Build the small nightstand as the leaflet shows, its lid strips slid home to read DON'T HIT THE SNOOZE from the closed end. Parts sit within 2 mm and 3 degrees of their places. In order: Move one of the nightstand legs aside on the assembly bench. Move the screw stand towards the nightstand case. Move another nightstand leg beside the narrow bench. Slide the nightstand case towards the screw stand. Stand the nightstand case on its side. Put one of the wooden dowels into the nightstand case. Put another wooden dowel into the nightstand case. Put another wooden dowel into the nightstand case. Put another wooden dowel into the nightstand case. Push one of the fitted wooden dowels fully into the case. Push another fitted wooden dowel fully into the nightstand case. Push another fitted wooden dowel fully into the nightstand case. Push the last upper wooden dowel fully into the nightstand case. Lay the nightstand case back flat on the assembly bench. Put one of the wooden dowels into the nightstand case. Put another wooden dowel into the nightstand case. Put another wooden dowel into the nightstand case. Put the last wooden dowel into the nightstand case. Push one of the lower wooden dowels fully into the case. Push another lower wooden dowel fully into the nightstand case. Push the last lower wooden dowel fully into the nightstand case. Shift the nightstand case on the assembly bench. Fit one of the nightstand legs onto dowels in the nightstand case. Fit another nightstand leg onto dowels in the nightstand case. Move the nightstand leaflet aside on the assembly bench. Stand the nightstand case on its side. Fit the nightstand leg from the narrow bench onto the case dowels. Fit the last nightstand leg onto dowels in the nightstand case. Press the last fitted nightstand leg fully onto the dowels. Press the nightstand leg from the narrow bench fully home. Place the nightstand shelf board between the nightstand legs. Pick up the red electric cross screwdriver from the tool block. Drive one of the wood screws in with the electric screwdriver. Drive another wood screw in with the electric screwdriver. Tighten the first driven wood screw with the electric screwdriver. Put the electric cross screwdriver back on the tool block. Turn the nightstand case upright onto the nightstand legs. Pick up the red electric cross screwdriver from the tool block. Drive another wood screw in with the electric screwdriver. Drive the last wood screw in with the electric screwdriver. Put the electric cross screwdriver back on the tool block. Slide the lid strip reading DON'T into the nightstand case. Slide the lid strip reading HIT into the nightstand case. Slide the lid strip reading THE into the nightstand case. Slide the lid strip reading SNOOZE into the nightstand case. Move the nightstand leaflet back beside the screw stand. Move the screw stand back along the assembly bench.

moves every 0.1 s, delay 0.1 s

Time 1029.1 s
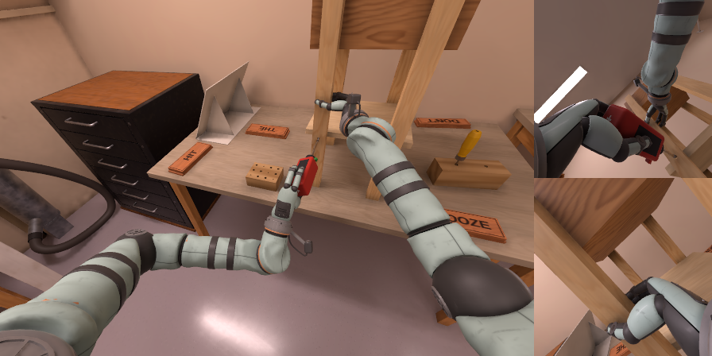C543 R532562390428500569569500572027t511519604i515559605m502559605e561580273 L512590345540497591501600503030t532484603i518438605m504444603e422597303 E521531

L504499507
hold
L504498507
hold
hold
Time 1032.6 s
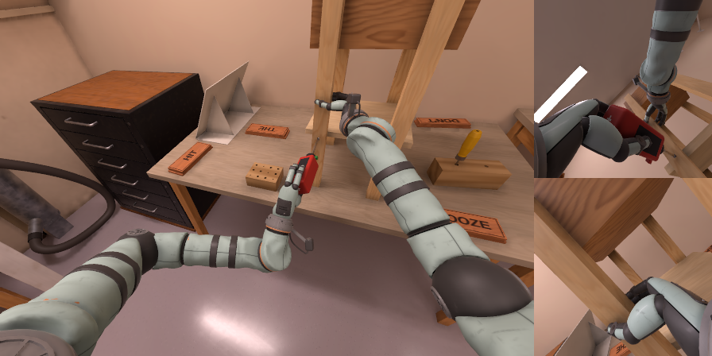C543 R532562390428500569569500572027t511519604i515559605m503560605e561580272 L512590346540497592502600503030t532484603i518438605m504444603e423597303 E521531

hold
hold
hold
hold
hold
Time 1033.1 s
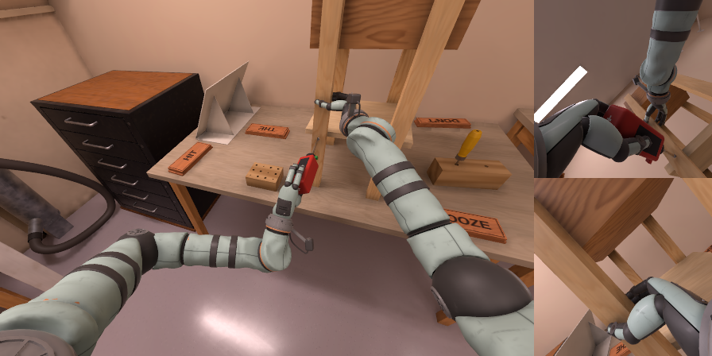C543 R532562390428500569569500572027t511519604i515559605m503560605e561580272 L512590346540497592502600503030t532484603i518438605m504444603e423597303 E521531

hold
L503498505
L503498506
L504498506
L504499507
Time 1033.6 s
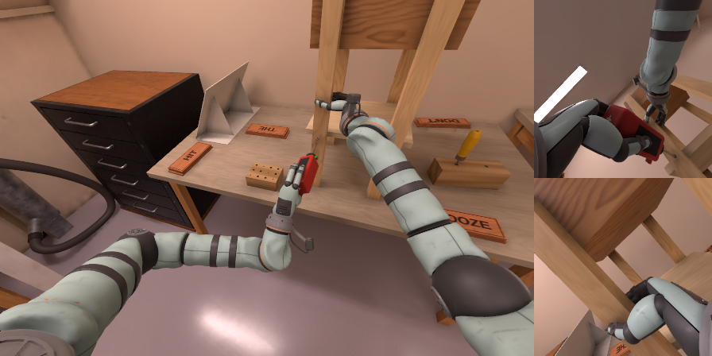C543 R532562390428500569569500572027t511520604i515559605m503560605e561580273 L512590347540497592502600503030t532484603i518438605m504444603e423597303 E521531

hold
hold
L504498508
hold
hold
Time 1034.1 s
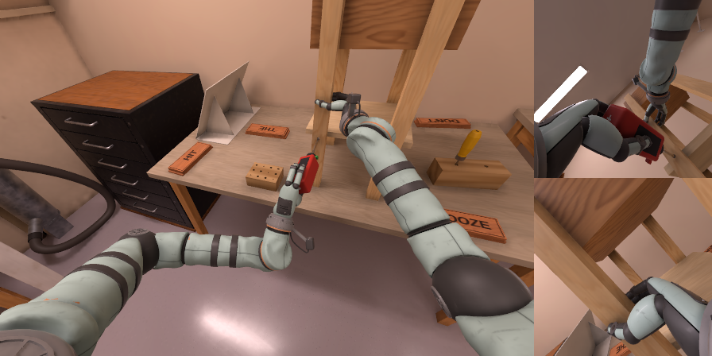C543 R532562390428500569569500572027t511520604i515559605m503560605e561580273 L513590347540497592502600503030t532484603i518438605m504444603e423597303 E521531

hold
hold
L504498507
hold
Rm501484493 L503499508
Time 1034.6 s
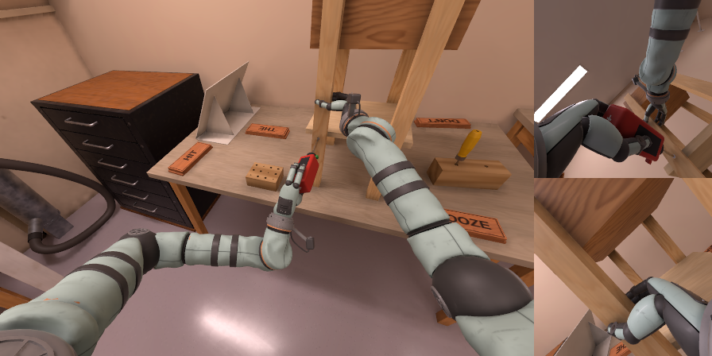C543 R532562390428500569569500572027t511520604i515559605m503560605e561580273 L513590347540497592502600502030t532484603i518438605m504444603e423597303 E521531

hold
hold
L504498507
L504498507
hold
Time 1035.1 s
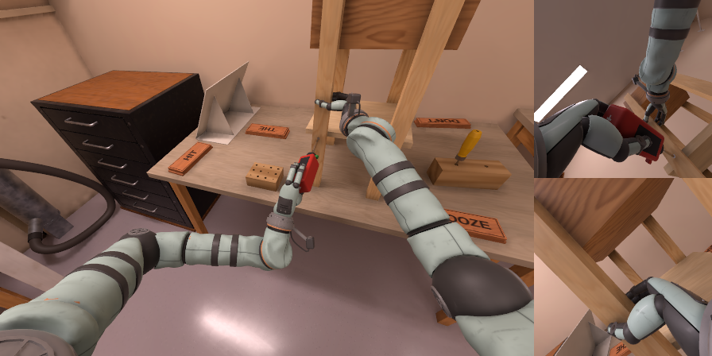C543 R532562390428500569569500572027t511520604i515559605m502560605e561580273 L513590348540497591502600502030t532484603i518438605m504444603e423597303 E521531

L504498508
hold
hold
hold
hold
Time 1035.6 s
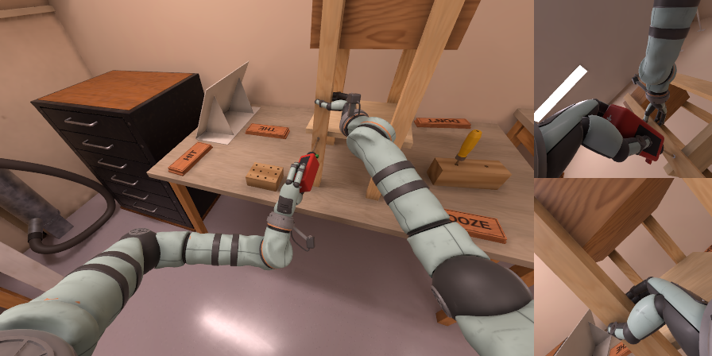C543 R532562390428500569569500572027t511520604i515560605m502560605e561580273 L513590348540497592502600502030t532484603i518438605m504444603e424597303 E521531

L504499507
hold
L503498508
Rt501534486
hold
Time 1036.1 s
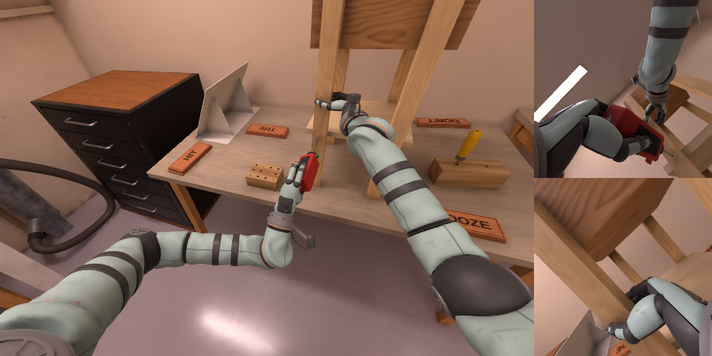C543 R532562390428500569569500572027t511520604i515560605m502560605e561580273 L513590348540497592502600502030t533484603i518438605m504444603e424597303 E521531

hold
L504499507
hold
L504498508
hold
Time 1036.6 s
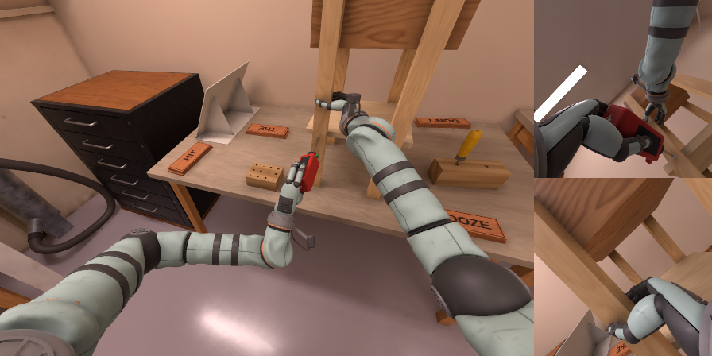C543 R532561390428500569569500572027t511520604i515560605m502560605e561579273 L513590348540497592502600502030t533484603i518438605m504444603e424597303 E521531

hold
hold
hold
hold
Rt506535484i502473490m502484495 L504498507
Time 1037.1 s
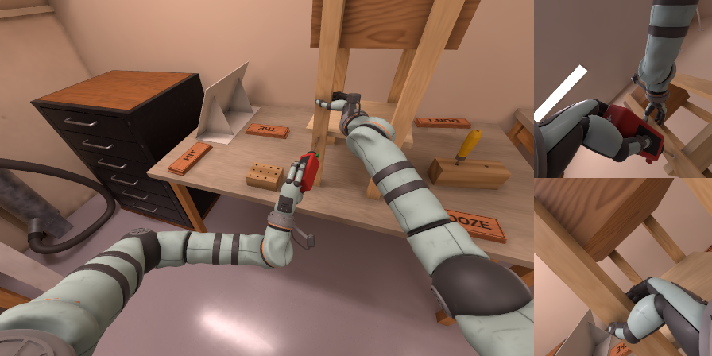C543 R532562390428500569569500572027t511521604i515561605m502561606e561579273 L513590349540497592502600502030t533484603i518438605m504444603e424597303 E521531

L504498506
L503498506
hold
L503497505
hold
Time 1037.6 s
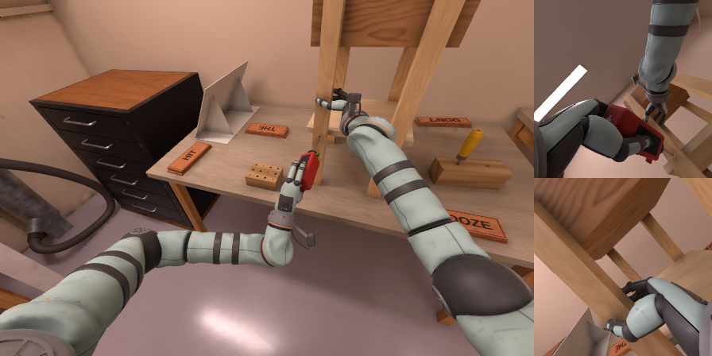C544 R532562390428501569569502572027t515522604i528561605m505562606e561579271 L513590349540497592502600503030t533484603i518438605m504444603e424597302 E521531

L503497505
hold
hold
L503498505
hold
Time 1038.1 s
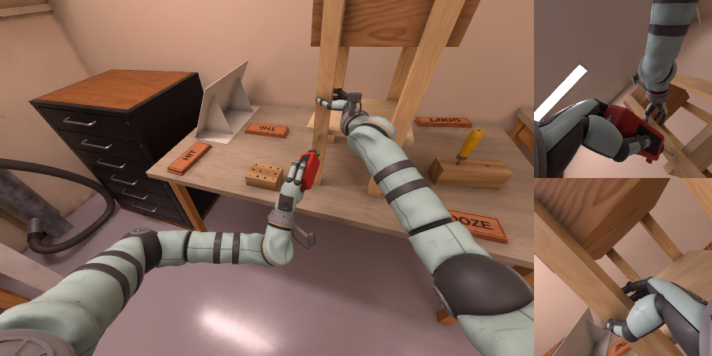C544 R532562390427501569569502573027t515522604i528562605m505562607e561579271 L513590349540497592502600502030t533484603i518438605m504444603e424597302 E521531

L503497505
L503497506
hold
hold
hold
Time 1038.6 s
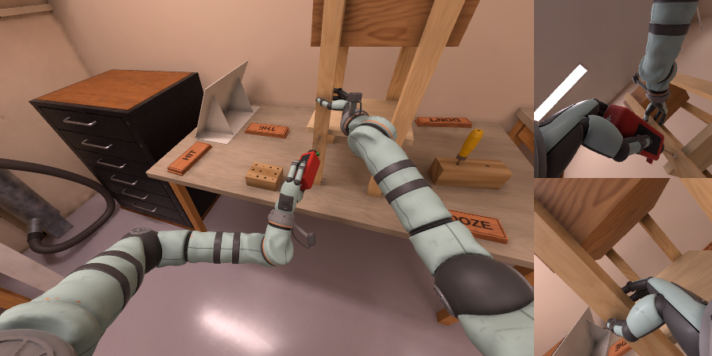C544 R533563390427501569569502573027t515523604i528563605m505563607e561579271 L513590349540497592503600502030t533483603i518438605m504444603e424597302 E521531

hold
L504497506
hold
L503498505
L503498505
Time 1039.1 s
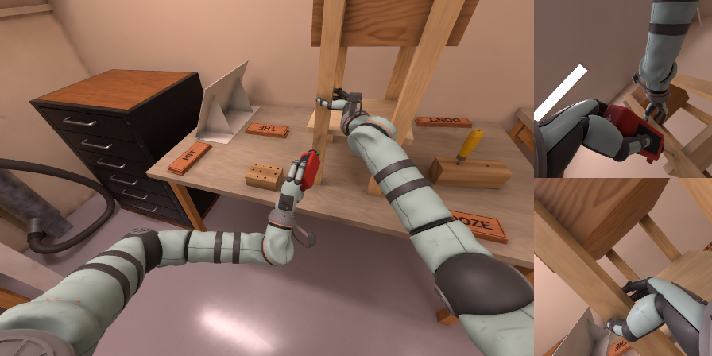C544 R533563390427501568568502573027t515523604i528563605m505563607e561579271 L513590349540497592503600502029t534483603i518438605m504444603e424597302 E521531

hold
L504497506
hold
hold
hold
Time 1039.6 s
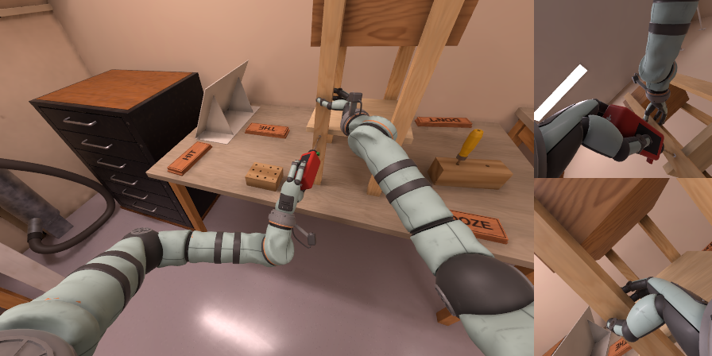C544 R533563390427501568568502573027t515523604i528563605m505563607e561578272 L514590349540497592503600502029t534483602i518438605m504444603e424597302 E521531

hold
hold
hold
hold
hold
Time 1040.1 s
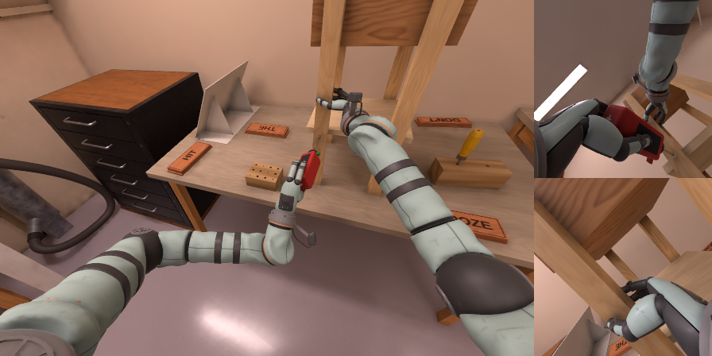C544 R532563390427501568568502573027t516523604i528564605m505563607e561578272 L514590349540497592503600502029t534483602i518438605m504444603e424597302 E521531

hold
L503497505
hold
L503498506
hold
hold
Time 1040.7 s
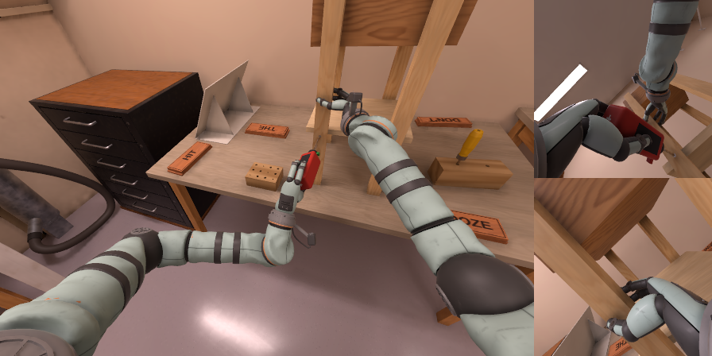C544 R532563390427501568568502573027t515523604i528564605m505564607e562578272 L513590349540497592503600502029t534483602i518438605m504444603e424597302 E521531

hold
hold
hold
hold
hold
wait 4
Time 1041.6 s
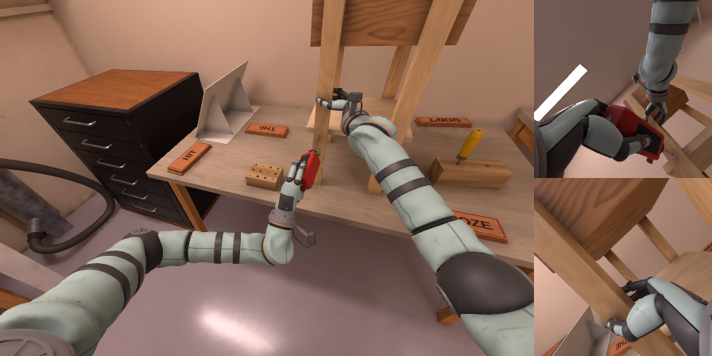C544 R532563390427501568568502573027t515523603i528564605m505564607e562578272 L513590349540497592503600502029t534483602i518438605m504444603e424597302 E521531

hold
hold
hold
hold
hold
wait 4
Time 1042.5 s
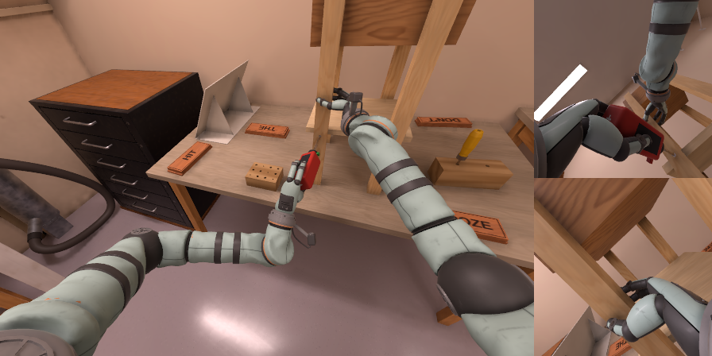C544 R532563390426501568568502574027t515523603i528564605m505564607e562578272 L513590349540497592503600502029t534483602i518438605m504444603e424597302 E521531

hold
hold
hold
hold
hold
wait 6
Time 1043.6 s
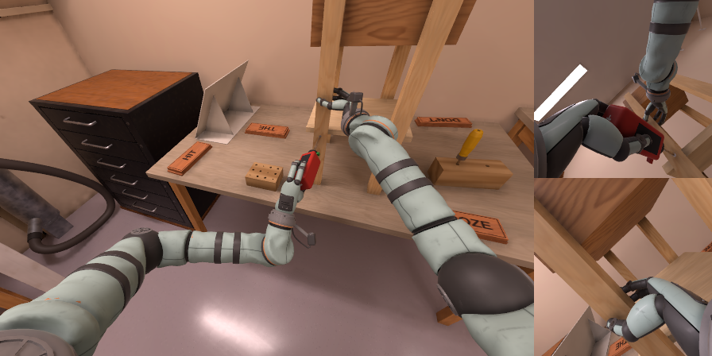C544 R533563390426501568568502574027t515523603i528564605m505564607e562578272 L513590349540497592503600502029t534483602i518438605m504444603e424597302 E521531

hold
hold
hold
L503497506
hold
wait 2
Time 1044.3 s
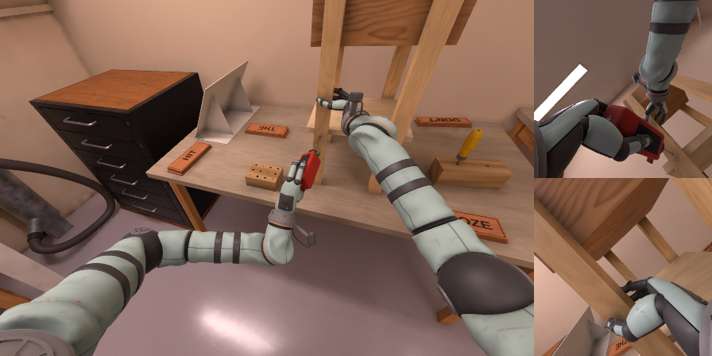C544 R533563390427501568568502573027t515524603i528564605m505564607e562578272 L513590349540497592503600502029t534483602i518438605m504444603e424597302 E521531

hold
hold
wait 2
L500497496
L496498487
L494498480
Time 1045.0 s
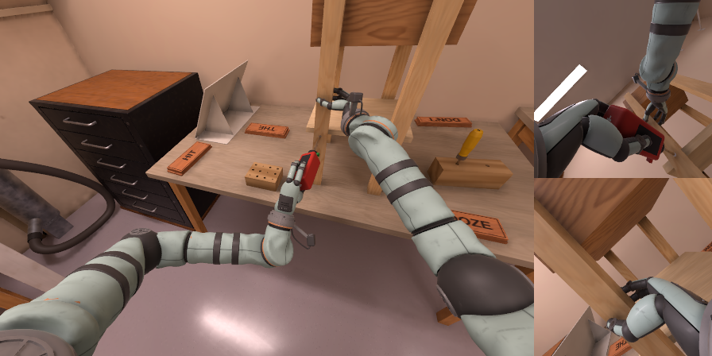C544 R532563390426501568568502573027t515523603i528563605m505563607e561579271 L513590348540497592502600502031t532484603i519438605m504443604e423597301 E521531

Rt502533484i489471491m499482493 L493497478
L495496485
L498497493t496455480i497528489m500512495
hold
hold
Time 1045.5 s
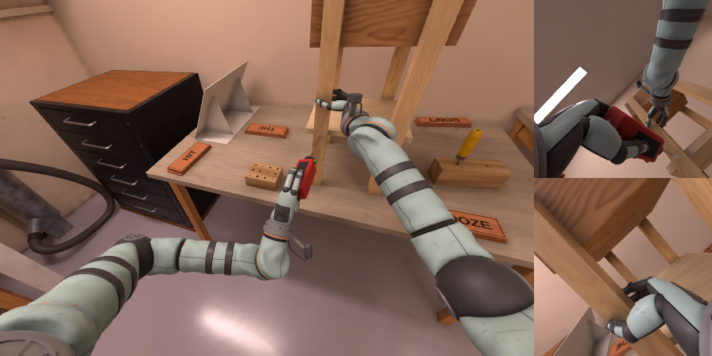C544 R532562389427500568568501573027t514522603i525563605m504563607e561580271 L511591342540498592501600502031t528484604i513438605m503442604e420599300 E521531

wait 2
L499497498
hold
L499497498
Lt494458481i505529490
Rt503534484i492473491m500484494
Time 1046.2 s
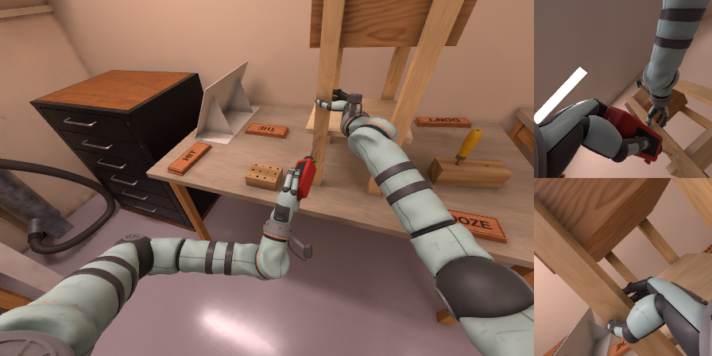C544 R532562389427500568568501573028t514522603i525562605m504562607e561580272 L510590342540497592501600502030t529483604i512438605m502443604e420599300 E521531

hold
hold
hold
Ri499471490
hold
